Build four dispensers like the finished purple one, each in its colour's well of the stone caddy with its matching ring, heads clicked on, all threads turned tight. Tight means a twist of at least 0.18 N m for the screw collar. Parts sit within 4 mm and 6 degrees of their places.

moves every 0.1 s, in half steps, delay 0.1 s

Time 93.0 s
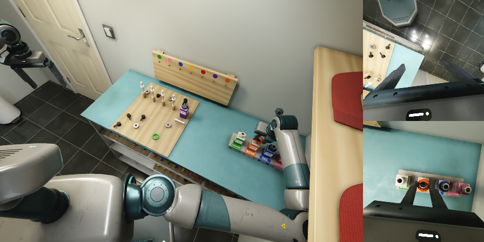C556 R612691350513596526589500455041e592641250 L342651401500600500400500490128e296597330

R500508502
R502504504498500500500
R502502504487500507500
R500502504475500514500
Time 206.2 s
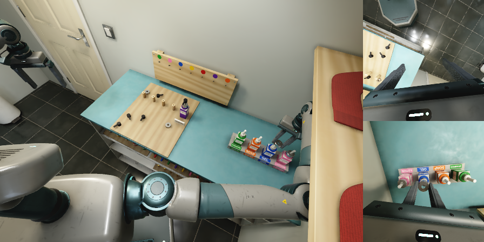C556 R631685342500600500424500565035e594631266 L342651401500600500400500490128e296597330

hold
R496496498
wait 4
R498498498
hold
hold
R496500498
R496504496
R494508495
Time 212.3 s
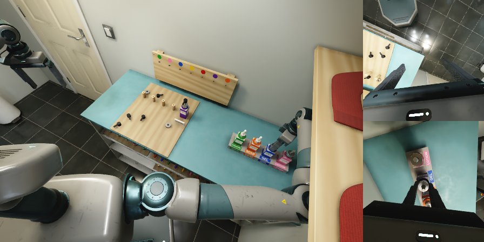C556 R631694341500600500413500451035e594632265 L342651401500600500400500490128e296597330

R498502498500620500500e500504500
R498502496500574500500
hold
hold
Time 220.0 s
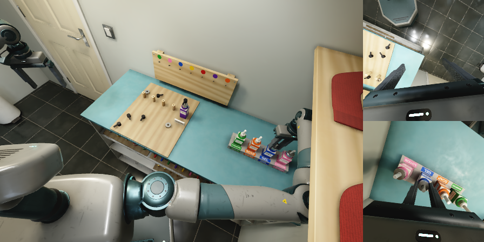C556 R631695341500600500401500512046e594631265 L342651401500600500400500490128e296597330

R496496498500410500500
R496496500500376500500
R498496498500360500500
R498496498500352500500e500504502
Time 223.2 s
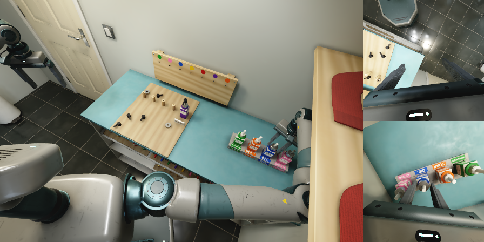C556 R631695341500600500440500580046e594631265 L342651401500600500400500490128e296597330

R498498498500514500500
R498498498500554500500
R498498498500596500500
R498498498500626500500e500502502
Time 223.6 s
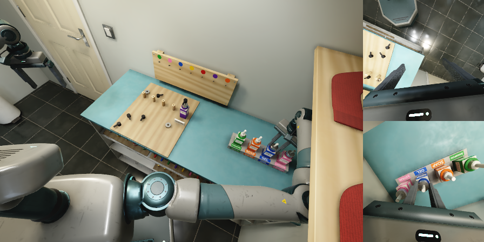C556 R631695341500600500453500588035e594632265 L342651401500600500400500490128e296597330

R498498498500642500493
R498498498500646500500
R498498498500650500500e500502502
R498498498500650498504
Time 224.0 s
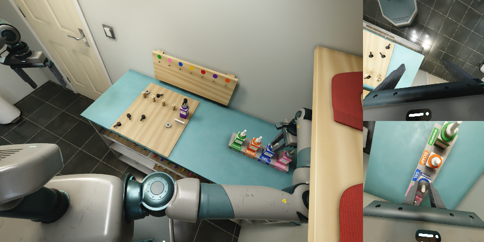C556 R631695341500600499538501593035e594632265 L342651401500600500400500490128e296597330

R498498498500650498500
R498498498500650498500e500502500
R498498498500650498500
R498498498500650498500
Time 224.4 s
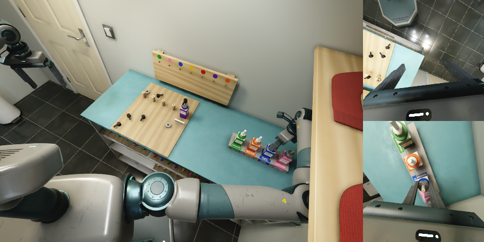C556 R631695341500600499594500534035e594632265 L342651401500600500400500490128e296597330

R500498498500650498500e500502502
R500500498500650498500
R500500496500650498500
R500500496500650498500e500502500
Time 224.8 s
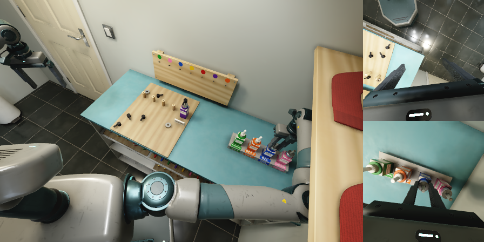C556 R631695342500600500589500454035e594632265 L341651401500600500401500490128e296597330

R498498496500650498500
R498498498500650500500
R498498498500650500500e501500506
R498498498498650500500
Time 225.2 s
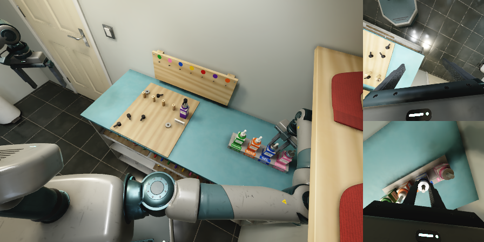C556 R631695341500600500535500406035e594632264 L342651401500600500400500490128e296597330

R498498498498650500500
R498498498498650500500e501504508
R498498498500646500500
R498498496500630500500
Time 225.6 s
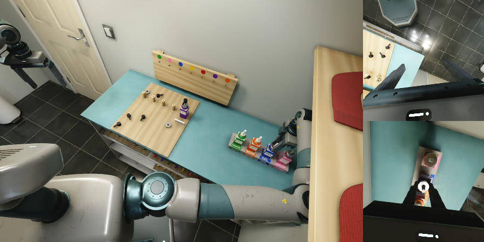C556 R631696342500600500454500411035e594631265 L342651401500600500400500490128e296597330

R498498496500612500500
R498498496498594500500
R498498498498582500500
R498498498500572500500e501506506
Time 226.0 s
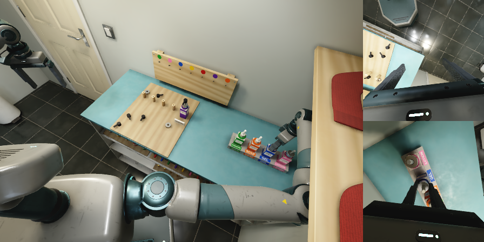C556 R631696341500600500409500458036e594631264 L342651401500600500400500490128e296597330

R498498498500560500500
R498498498500542500500
hold
hold
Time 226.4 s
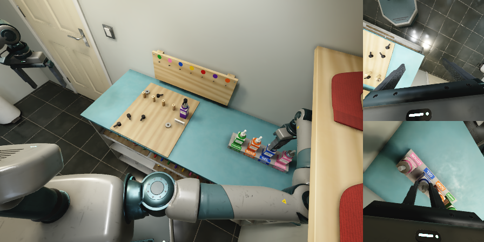C556 R631696341500600500402500482035e594632265 L342651401500600500400500490128e296597330

hold
hold
hold
R498498498500502500517
hold
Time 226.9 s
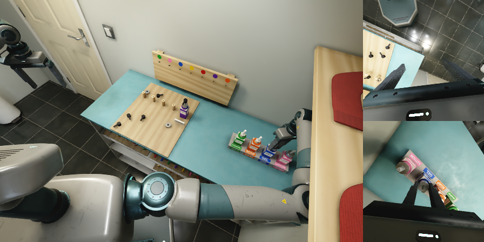C556 R631696341500600500401500484037e594632265 L342651401500600500400500490128e296597330

hold
hold
R498482498
R498454498
R490428501502494500500
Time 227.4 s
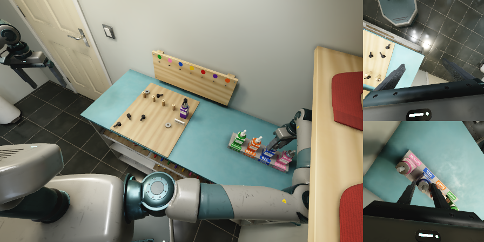C556 R631695341500600499401500485052e594632265 L342651401500600500400500490128e296597330

R475412506502486500500
R442418517500472500500
R401436531500456500500
R366460542500436500500e502506518
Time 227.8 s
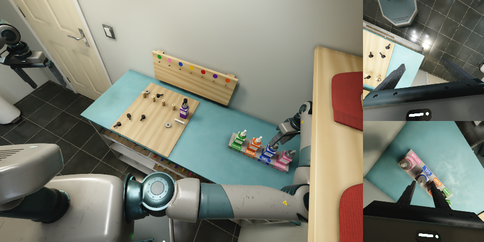C556 R628684343500600500402500478052e594631265 L342651401500600500400500490128e296597330

R343480550500422500500
R333490553500412500500
R329496553500406500500
R326498555500404502500
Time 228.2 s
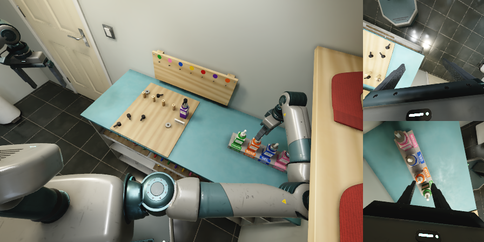C556 R602679352501600500422501438052e594631270 L342651401500600500400500490128e296597330

R327498553498404502500
R326498555498404502500
R324498554500404502500
R324498554500404502500
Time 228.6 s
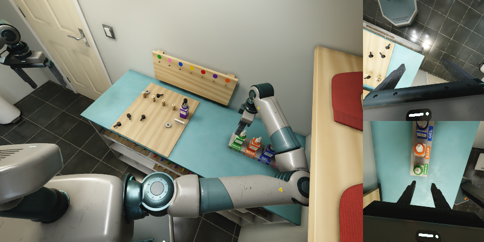C556 R575679361501600500464500407052e594632283 L342651401500600500400500490128e296597330

R326498555500404502500
R326498555500404502500e468506636
R326498555500404502500e459502643 Le504498504
R326500555500404502500
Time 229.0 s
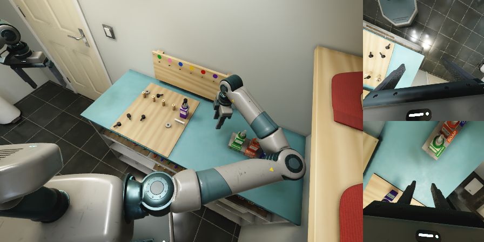C556 R547679370501600500517500402052e590633304 L342651401500600500400500490128e296596330

R328506555500404502500
R329516553500404502500
R331528553500404502500
R337546550500406502500e414520635
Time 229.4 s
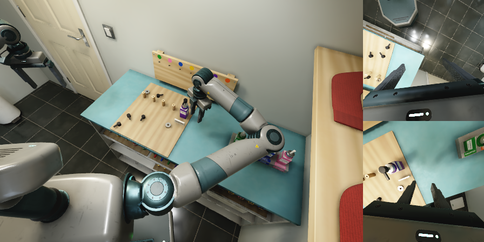C556 R520680379501600500566499424052e579634328 L342651401500600500400500490128e296596330

R347570546500406502500
R368594540500414502500
R390616534502424502500
R422622523502442502500
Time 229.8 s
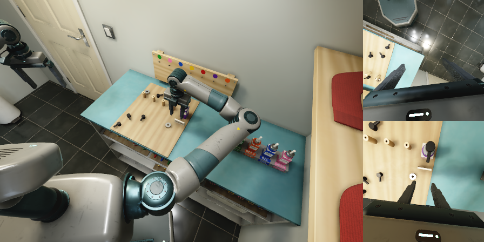C556 R498690387501600499592499461052e568638342 L341651401500600500400500490128e296596330

R451618514502462502500
R473598506502478502500
R488570501
R496544500
